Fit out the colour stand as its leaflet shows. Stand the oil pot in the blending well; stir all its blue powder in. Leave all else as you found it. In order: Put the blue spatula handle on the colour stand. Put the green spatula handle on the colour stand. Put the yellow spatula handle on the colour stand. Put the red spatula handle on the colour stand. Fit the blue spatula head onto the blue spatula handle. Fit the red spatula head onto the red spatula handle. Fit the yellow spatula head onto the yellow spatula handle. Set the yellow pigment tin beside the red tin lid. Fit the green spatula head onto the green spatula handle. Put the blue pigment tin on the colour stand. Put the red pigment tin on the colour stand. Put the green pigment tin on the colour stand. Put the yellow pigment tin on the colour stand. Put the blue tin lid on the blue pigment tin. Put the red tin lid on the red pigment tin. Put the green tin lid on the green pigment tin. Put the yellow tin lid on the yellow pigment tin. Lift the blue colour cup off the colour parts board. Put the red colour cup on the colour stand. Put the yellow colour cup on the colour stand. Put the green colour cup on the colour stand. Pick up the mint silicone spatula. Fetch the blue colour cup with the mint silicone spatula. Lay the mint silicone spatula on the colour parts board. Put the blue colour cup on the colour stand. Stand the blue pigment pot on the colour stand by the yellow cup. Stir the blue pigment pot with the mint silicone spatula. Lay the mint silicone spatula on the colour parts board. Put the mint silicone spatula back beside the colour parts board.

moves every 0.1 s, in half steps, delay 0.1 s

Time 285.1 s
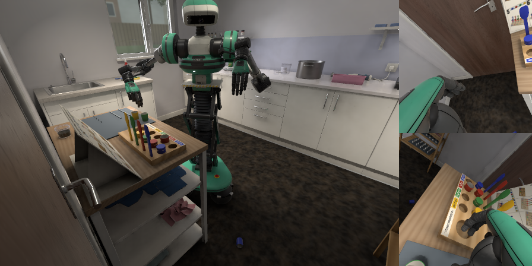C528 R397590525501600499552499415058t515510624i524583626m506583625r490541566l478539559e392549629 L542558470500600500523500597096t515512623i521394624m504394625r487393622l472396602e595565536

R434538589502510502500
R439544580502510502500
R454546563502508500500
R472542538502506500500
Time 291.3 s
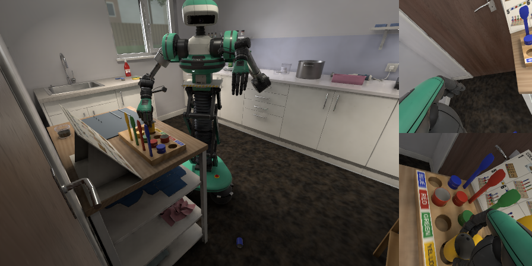C528 R429604477501600498503498400038t515520624i524572626m506572625r490542556l478542551e400569582 L542558470500600500523500597096t515512623i521394624m504394625r487393622l472396602e595565536

R500512500t502514497r500501500
R500512500
R500512500
R500512500
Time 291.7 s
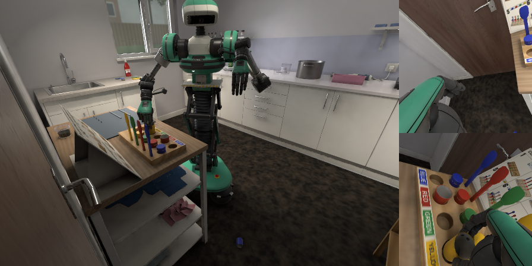C528 R429607477501600498504498400038t516519624i524572626m506572625r490543556l478542551e400569583 L542558470500600500523500597096t515512623i521394624m504394625r487393622l472396602e595565536

R500512500
R500512500
R500512500
R500512500
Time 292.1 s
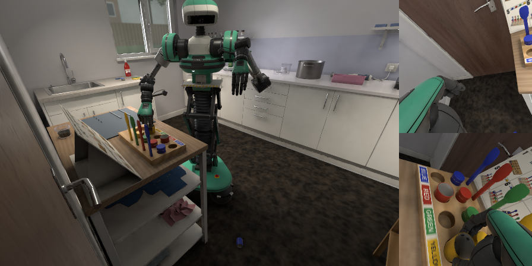C528 R429610477501600498504498400038t516519624i524572626m506572625r490543556l478542551e401570583 L542558470500600500523500597096t515512623i521394624m504394625r487393622l472396602e595565536

R500512502
R500510502
R500510500
R500512500
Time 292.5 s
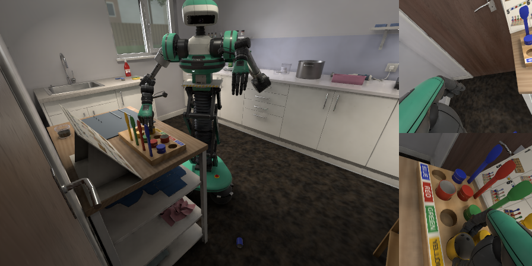C528 R429612478501600498504498400038t516519624i524572626m506572625r490543556l478542551e401570583 L542558470500600500523500597096t515512623i521394624m504394625r487393622l472396602e595565536

R500512500
R502510500
R500500500
hold
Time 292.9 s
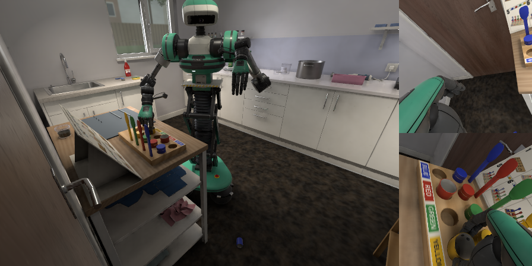C528 R429613477501600498503498400038t516519624i524572626m506572625r490543556l478542551e401570583 L542558470500600500523500597096t515512623i521394624m504394625r487393622l472396602e595565536

hold
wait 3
Rt500514498m500494498
Rt500507499i500496499m500497499
R500502500t500499500i500501500m500500501
